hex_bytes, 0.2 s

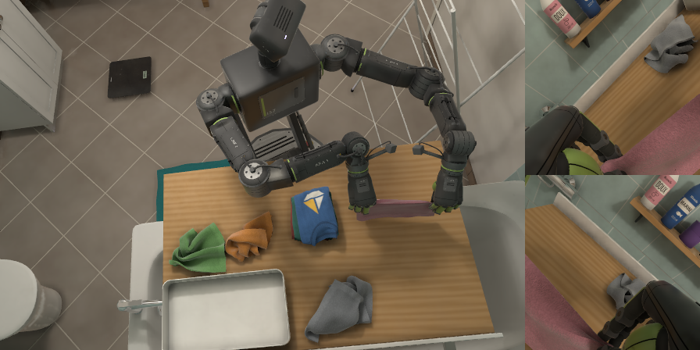R 182 1242 391, 2 99 -10, 18 -10 -98, 3, tips 16 34 125, 22 52 126, 5 53 126, -13 47 122, -28 49 109. L 389 1243 384, -2 100 -10, 17 10 98, 1, tips 15 -36 125, 21 -52 126, 8 -51 126, -12 -47 122, -28 -49 109. Base. Camera 2248, -10 92 38, 99 11 0

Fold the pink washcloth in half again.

800800800800800800FFF800800800800800800800800800800800800800800800800800800800800800FFF800800800800800800800800800800800800800800800800800800
